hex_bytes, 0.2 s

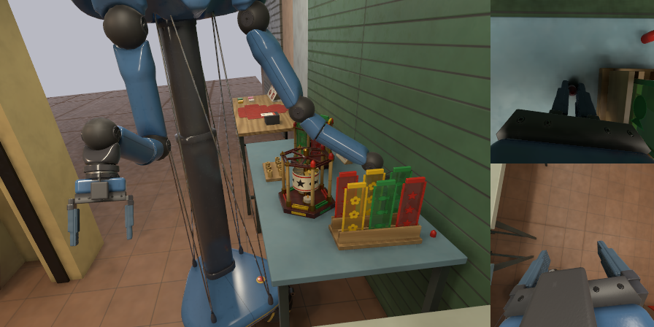R -340 360 463, -1 85 -52, -91 -22 -34, 94. L 490 668 888, 31 95 -5, -14 0 -99, 17. Base. Camera 1447, -4 42 91, 100 9 0

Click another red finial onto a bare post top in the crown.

80080080080080080000081F80078E800800800FF7800800800
